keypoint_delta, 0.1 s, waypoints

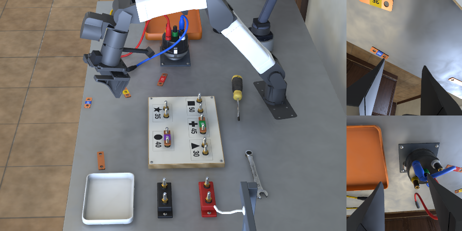R 36 876 1715, -6 100 -6, 22 -5 -97, 75. L -165 954 1363, -31 95 -8, 43 6 -90, 65. Camera 1033, 0 61 79, 100 0 0

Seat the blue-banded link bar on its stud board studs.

R500501500500499500500499500 L468511510478496502508500513
